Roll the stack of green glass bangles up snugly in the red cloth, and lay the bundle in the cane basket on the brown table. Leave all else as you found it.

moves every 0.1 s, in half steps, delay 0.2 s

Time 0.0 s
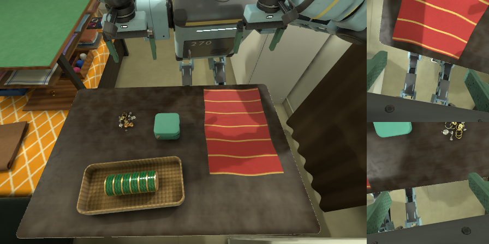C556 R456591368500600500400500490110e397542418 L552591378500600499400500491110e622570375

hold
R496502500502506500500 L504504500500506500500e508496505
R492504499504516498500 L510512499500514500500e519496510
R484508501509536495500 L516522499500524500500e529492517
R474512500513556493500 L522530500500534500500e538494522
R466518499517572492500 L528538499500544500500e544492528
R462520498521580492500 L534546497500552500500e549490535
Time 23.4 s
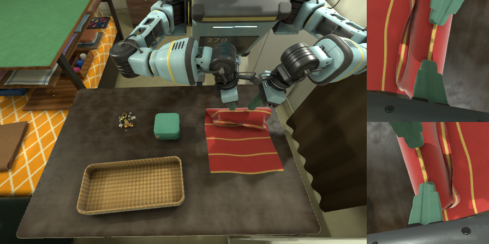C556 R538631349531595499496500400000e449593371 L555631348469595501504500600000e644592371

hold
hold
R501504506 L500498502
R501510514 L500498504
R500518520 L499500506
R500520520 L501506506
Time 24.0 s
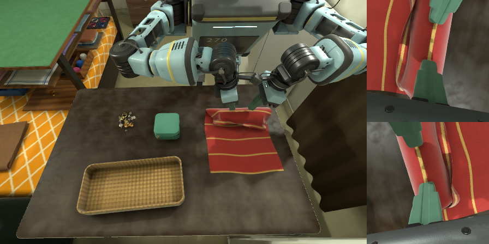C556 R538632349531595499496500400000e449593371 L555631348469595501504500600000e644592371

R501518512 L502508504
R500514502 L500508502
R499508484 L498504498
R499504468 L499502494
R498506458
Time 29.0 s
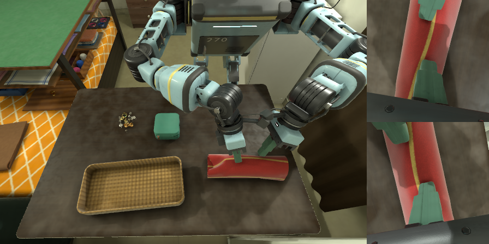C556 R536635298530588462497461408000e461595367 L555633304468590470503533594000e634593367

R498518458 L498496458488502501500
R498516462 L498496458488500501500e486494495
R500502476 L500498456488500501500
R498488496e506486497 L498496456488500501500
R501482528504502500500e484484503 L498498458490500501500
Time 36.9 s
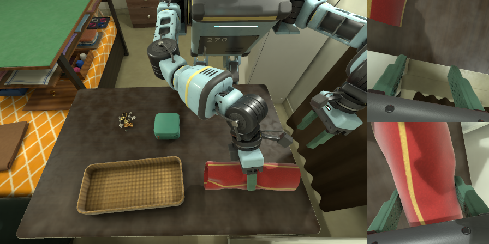C556 R537629285520591463497462407069e478588365 L585620312479596484504517598060e649585374

R402482497502496500500e433490512
R398488497504496500500e436490516
R398490497
R398494495504496500500
R398500495
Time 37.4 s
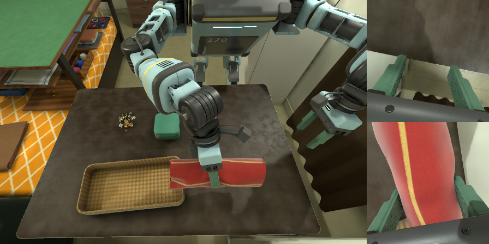C556 R511623285521592466501465406069e459586368 L585620312479596484504517598060e649585374

R400500495502496500500
R398502495502496500500
R398504495504496500500
R398506495e475492512
R402506495502498500500
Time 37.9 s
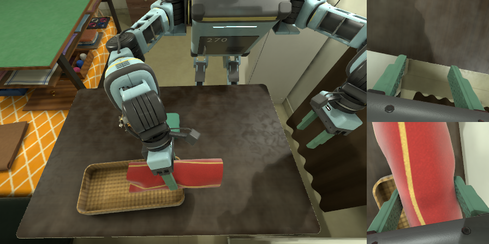C556 R484623284522593469505468406069e447587372 L585620312479596484504517598060e649585374

R406504495502498500500
R414512496502496500500
R430520496502496500500
R458524498
R486522499
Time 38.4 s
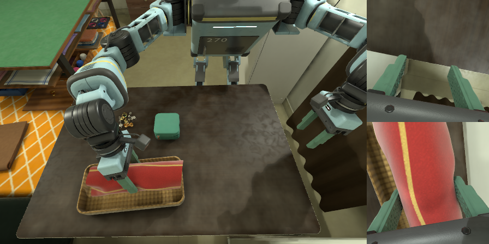C556 R458625283523593472507470405069e444587374 L585620312479596484504517598060e649585374

R498512500
hold
hold
hold
R502512500
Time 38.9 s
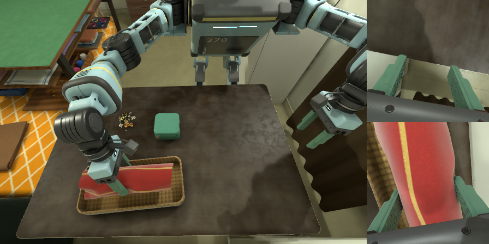C556 R452630282523593473508470405069e444588373 L585620312479596484504517598060e649585374

R502526500
R500542500
R500548500
R500550502
R500544500
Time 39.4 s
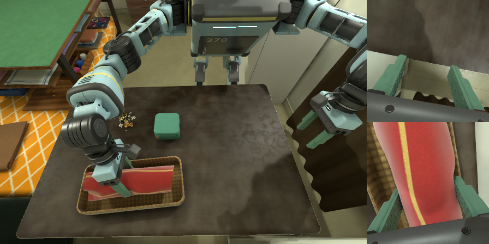C556 R453637282523594473508471405069e444591374 L585620312479596484504517598060e649585374

R498534500
R500522500
R500510500
hold
hold
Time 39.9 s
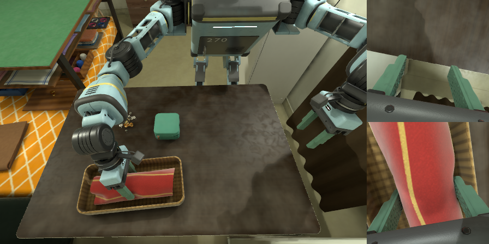C556 R453645282523593473508470405069e444597374 L585620312479596484504517598060e649585374

hold
hold
R500500500500500500500
hold
hold
R500500500
R500498500
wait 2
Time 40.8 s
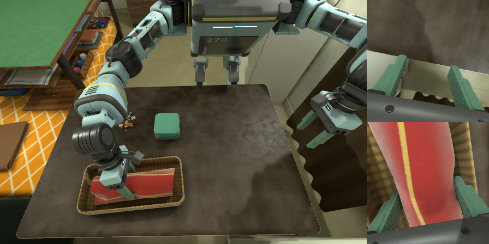C556 R453645282523593473508470405069e443597374 L585620312479596484504517598060e649585374

hold
R500500500500500500515
hold
hold
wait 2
R498496502
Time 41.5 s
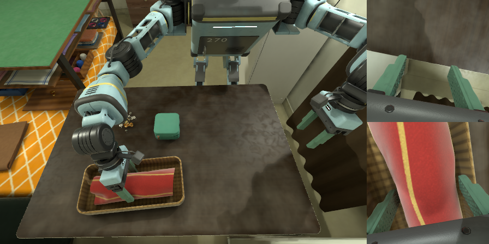C556 R453645282523593473508470405084e443597374 L585620312479596484504517598060e649585374

R495490506502500500500
R491472511
R487452515
R492438523
R505432531500500500509
R522430540
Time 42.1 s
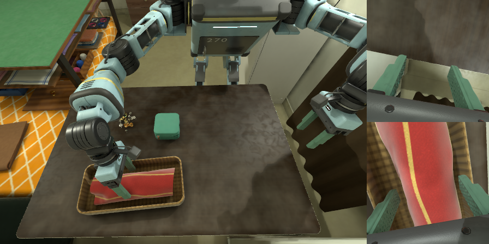C556 R451639284523593473508471405084e440594376 L585620312479596484504517598060e649585374

R540430550500500500509
R547436553e463478529
R548442551e472476523
R537456540
R524472526
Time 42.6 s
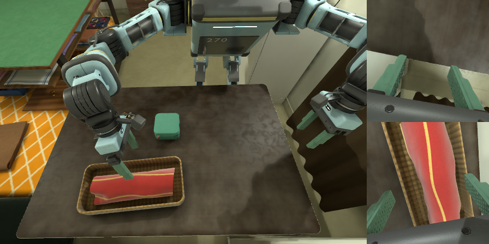C556 R458621296523593472508470405100e429589383 L585620312479596484504517598060e649585374

R513484513
hold
R502500500
hold
hold
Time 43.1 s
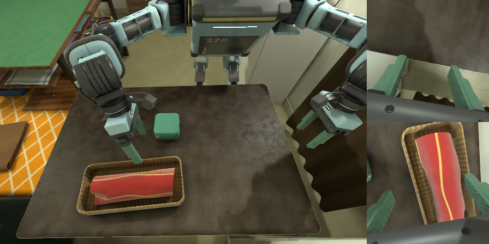C556 R463614302523594473508471405100e426586386 L585620312479596484504517598060e649585374

hold
hold
hold
hold
hold
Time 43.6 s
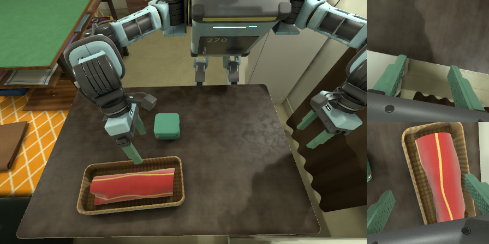C556 R463614302523594473508471405100e427586385 L585620312479596484504517598060e649585374

hold
hold
hold
hold
hold
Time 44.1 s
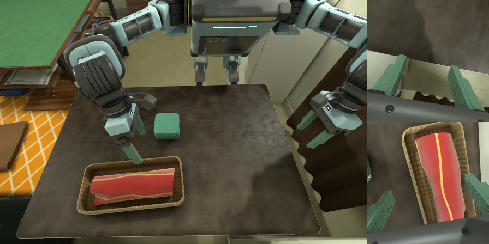C556 R463614302523594473508471405100e427586385 L585620312479596484504517598060e649585374

done
